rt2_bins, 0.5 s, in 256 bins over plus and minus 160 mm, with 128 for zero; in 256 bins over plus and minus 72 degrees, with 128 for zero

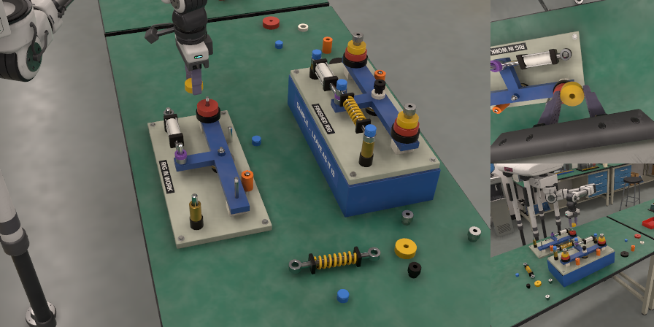R 601 -115 937, 0 0 -100, 18 98 0, 41. Base. Camera 87 -1273 1837, 36 64 -67, 87 -49 -1

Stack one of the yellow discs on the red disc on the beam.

0 139 108 124 128 127 122 251 128 128 128
